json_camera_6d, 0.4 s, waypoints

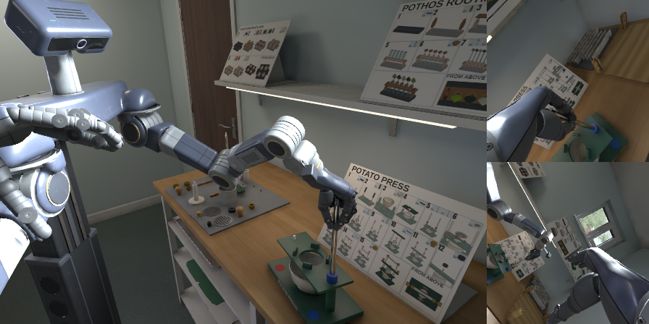R -187 24 341, 74 58 34, 45 -80 39, 96, tips 15 -12 123, 21 106 124, 4 106 125, -13 107 122, -28 104 102. L 207 140 689, 4 93 37, -100 6 -4, 0, tips 15 -39 124, 23 -48 124, 6 -61 125, -10 -40 64, -21 -39 58. Base. Camera 675, -6 -93 -37
{"right": {"position": [-0.187, 0.024, 0.341], "rotation": [-0.500, 0.132, 0.856, 0.453, -0.802, 0.388], "gripper": 0.096, "thumb": [0.015, -0.012, 0.123], "index": [0.021, 0.106, 0.124], "middle": [0.004, 0.106, 0.125], "ring": [-0.013, 0.107, 0.122], "little": [-0.028, 0.104, 0.102]}, "left": {"position": [0.207, 0.140, 0.689], "rotation": [0.057, 0.367, -0.929, -0.997, 0.063, -0.037], "gripper": 0.000, "thumb": [0.015, -0.039, 0.124], "index": [0.023, -0.048, 0.124], "middle": [0.006, -0.061, 0.125], "ring": [-0.010, -0.040, 0.064], "little": [-0.021, -0.039, 0.058]}, "base": [0.000, 0.000, 0.000]}

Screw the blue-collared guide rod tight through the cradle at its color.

{"right": {"position": [-0.187, 0.023, 0.341], "rotation": [-0.498, 0.126, 0.858, 0.463, -0.797, 0.386], "gripper": 0.096, "thumb": [0.015, -0.012, 0.123], "index": [0.021, 0.106, 0.124], "middle": [0.004, 0.106, 0.125], "ring": [-0.013, 0.107, 0.122], "little": [-0.028, 0.104, 0.102]}, "left": {"position": [0.208, 0.141, 0.690], "rotation": [0.141, 0.354, -0.925, -0.989, 0.097, -0.114], "gripper": 0.000, "thumb": [0.017, -0.057, 0.117], "index": [0.021, -0.043, 0.121], "middle": [0.005, -0.052, 0.122], "ring": [-0.010, -0.040, 0.059], "little": [-0.021, -0.039, 0.054]}, "base": [0.000, 0.000, 0.001]}
